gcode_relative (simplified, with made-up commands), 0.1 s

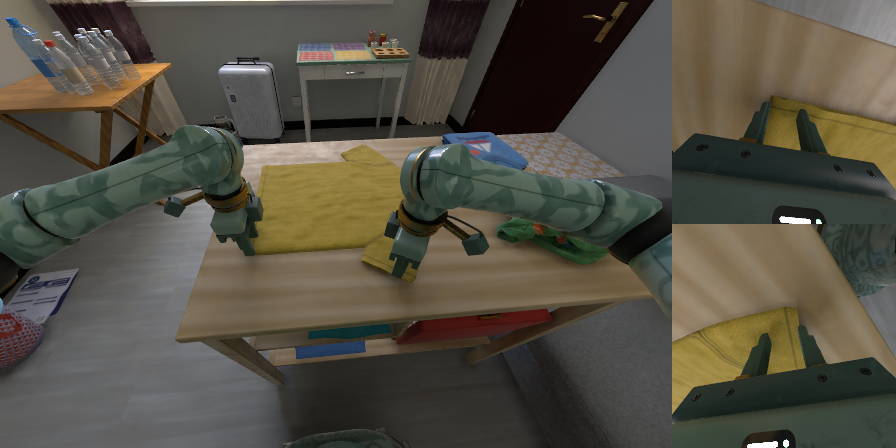R 452 -161 23, 0 0 -100, -85 52 0, 38. L 534 146 23, 0 0 -100, 100 0 0, 37. Base. Head -6 49. Camera 229 -8 409, 66 -6 -75, -10 -100 0

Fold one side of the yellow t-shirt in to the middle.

T1 G91 G1 X-0.4 Y0.0 Z-1.6
T2 G91 G1 X0.2 Y-0.5 Z-1.3
